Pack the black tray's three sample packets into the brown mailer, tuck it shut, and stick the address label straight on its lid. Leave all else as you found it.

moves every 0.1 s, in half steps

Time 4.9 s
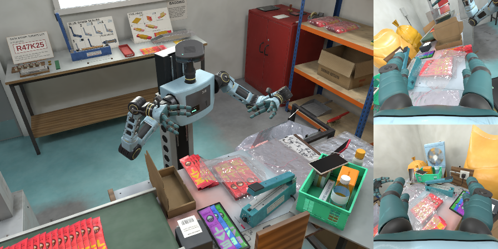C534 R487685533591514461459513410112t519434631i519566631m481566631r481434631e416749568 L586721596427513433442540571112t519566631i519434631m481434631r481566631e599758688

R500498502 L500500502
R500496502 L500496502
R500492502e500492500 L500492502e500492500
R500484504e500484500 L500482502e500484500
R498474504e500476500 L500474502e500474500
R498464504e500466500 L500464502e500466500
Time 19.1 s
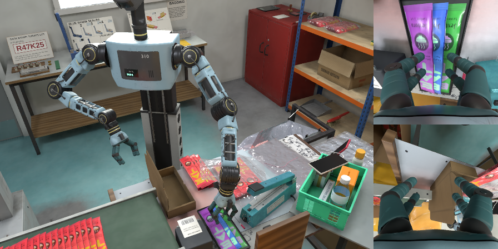C534 R419743544541582459571500570070t519457631i519543631m481543631r481457631e332677603 L524771471487599490591516538041t519529631i519472631m481472631r481528631e533682546

R500500502 L482514497
L480504495
L478500493
L478500493
L480496493
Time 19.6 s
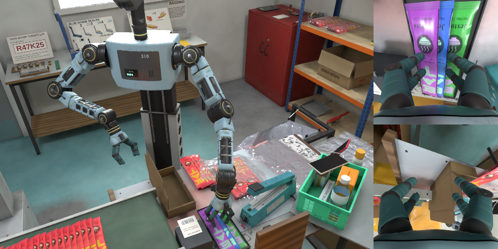C534 R419743544541582459571500570070t519457631i519543631m481543631r481457631e332677603 L521773470488599489591516538041t519529631i519472631m481472631r481528631e529683544

L486484495
L490470502502500498500
L477458521509500486500
L456452542517500475500
L439450557524500465500
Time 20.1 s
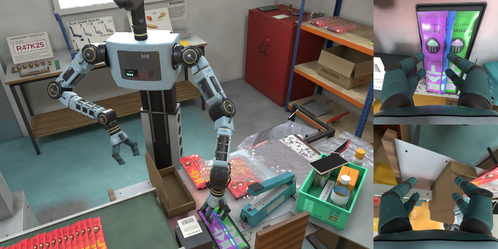C534 R419743544541582459571500570070t519457631i519543631m481543631r481457631e332677603 L516767472494600493592509538041t519529631i519472631m481472631r481528631e531682545

L437452559526500461500
L456470542519498471500
L477492525
L493504512
L500506506502500498500
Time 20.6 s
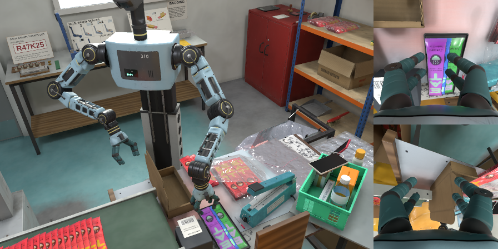C534 R418743543541582459571500570070t519457631i519543631m481543631r481457631e332677603 L508762480511599505591488539041t519528631i519472631m481472631r481528631e529683545

hold
hold
hold
L502530504
L506560506
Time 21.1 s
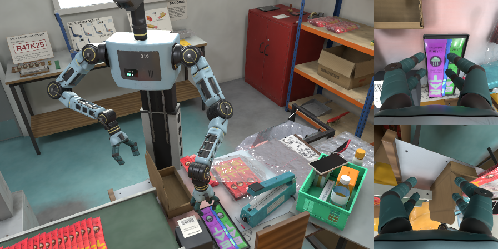C534 R418743544541582459571500570070t519457631i519543631m481543631r481457631e332677603 L509765480512599505591487539041t519528631i519472631m481472631r481528631e529683544

L508568506
L506552504
L504528504
L502512504
hold
